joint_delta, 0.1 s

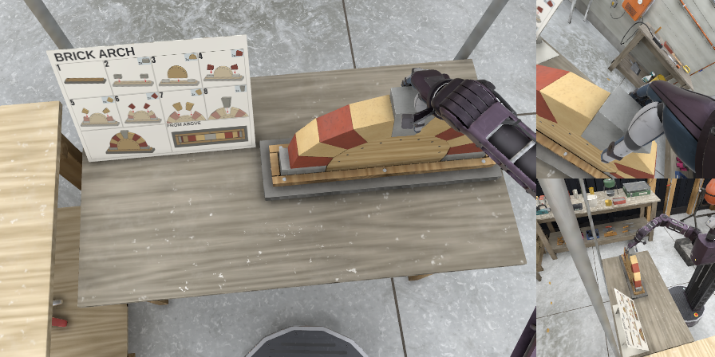R joints 111 33 -107 77 85 -60 41, 638 -133 1076, 0 -1 -100, 99 13 0, 81, tips 12 -8 104, 18 87 105, 3 86 105, -11 86 102, -23 86 87. Torso joints 651. Base. Camera 218 129 1873, 32 1 -95, 2 -100 0

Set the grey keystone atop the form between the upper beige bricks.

R518493515480520474479500t500496499i500502499m500503500r500504500l500502498 B500500500
